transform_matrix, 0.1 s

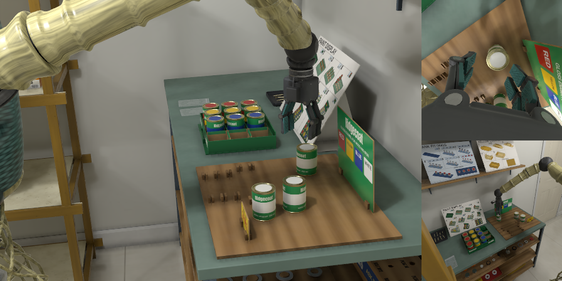R 839 -349 989, 0 0 -100, 22 -97 0, 71. Base. Camera -255 -1405 1574, 55 74 -37, 79 -61 -5
matrix: 0.975 0.224 0.002 0.839 0.224 -0.975 0.000 -0.349 0.002 0.000 -1.000 0.989; gripper: 0.071
base: 0.000 0.000 0.000

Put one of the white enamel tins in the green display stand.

matrix: 0.975 0.224 0.002 0.839 0.224 -0.975 0.001 -0.362 0.002 0.000 -1.000 0.975
